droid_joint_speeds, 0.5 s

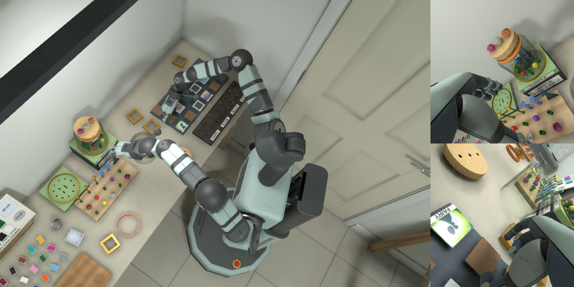R joints 125 45 15 92 2 -37 -102, 498 -281 42, -1 0 -100, 30 95 0, 36, tips 13 6 94, 12 73 95, 5 36 62, -9 34 56. L joints 152 -5 32 93 29 -22 7, 561 37 267, 0 0 -100, -100 0 0, 81, tips 13 10 103, 18 -89 104, 3 -89 105, -11 -90 102. Torso joints 703. Base. Camera 278 449 1526, -1 -41 -91, -95 -28 14

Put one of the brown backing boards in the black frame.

[-0.17, -0.02, 0.03, -0.05, -0.08, 0.07, -0.02, 0.55, 0.000, 0.000, 0.000, 0.000, 0.000, 0.000, 0.000, 0.000, 0.000, 0.000, 0.000, 0.000, 0.00, 0.00, 0.00, 0.00, 0.00, 0.00, 0.00, 0.00, 0.000, 0.000, 0.000, 0.000, 0.000, 0.000, 0.000, 0.000, 0.000, 0.000, 0.000, 0.000, 0.000, 0.000, 0.000, 0.000]
